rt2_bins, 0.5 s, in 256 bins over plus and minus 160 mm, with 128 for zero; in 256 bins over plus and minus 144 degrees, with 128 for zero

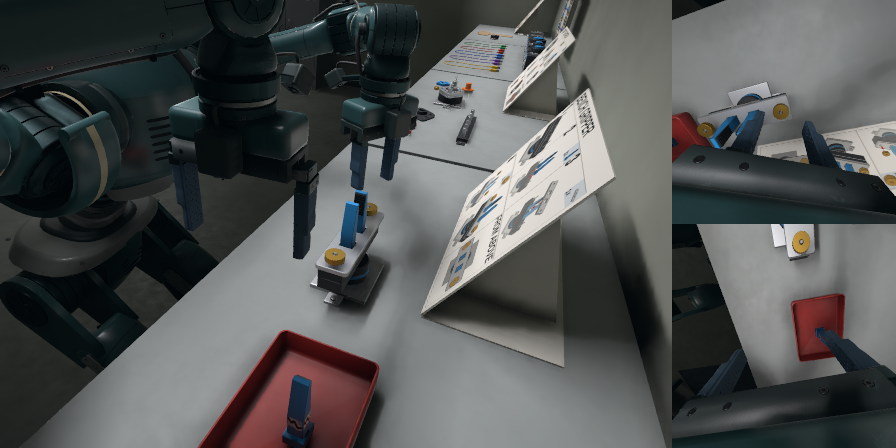R 342 -280 194, 0 -1 -100, 99 -12 1, 110. L 441 -12 145, 0 0 -100, 62 78 0, 54. Base. Camera 485 -604 428, -13 83 -54, 98 20 7

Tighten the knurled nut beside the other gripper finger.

0 128 128 128 128 128 128 0 111 212 160 128 128 134 0 128 128 128
